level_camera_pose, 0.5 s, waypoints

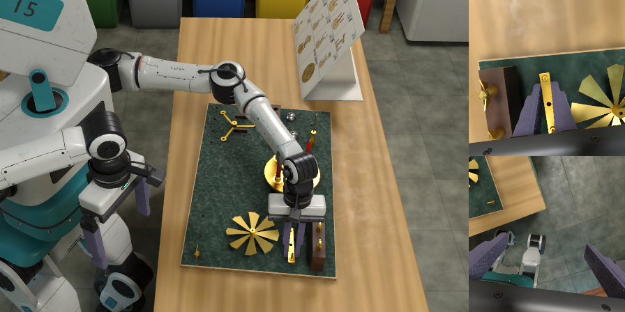R -187 939 696, 0 100 0, -47 0 -88, 128. L 168 1249 883, 0 99 -15, -100 0 3, 15. Base. Camera 2137, 2 72 69, 100 -2 0
R453735424500600500453500412128 L542812471500599485400500503015 B500500500

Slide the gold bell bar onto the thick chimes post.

L543800475501599486400500493000
